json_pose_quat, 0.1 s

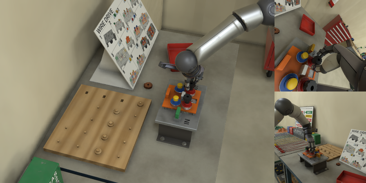R 438 -266 153, 0 0 -100, -46 -89 0, 35, tips 12 15 104, 20 63 105, 5 63 105, -8 34 55. Base. Camera 534 732 1075, 7 -71 -70, -99 -10 1
{"arm": {"position": [0.438, -0.266, 0.153], "rotation": [0.001, -0.972, 0.235, 0.000], "gripper": 0.035, "thumb": [0.012, 0.015, 0.104], "index": [0.020, 0.063, 0.105], "middle": [0.005, 0.063, 0.105], "ring": [-0.008, 0.034, 0.055]}, "base": [0.000, 0.000, 0.000]}

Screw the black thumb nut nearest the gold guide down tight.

{"arm": {"position": [0.437, -0.266, 0.153], "rotation": [0.001, -0.999, -0.037, 0.000], "gripper": 0.036}}
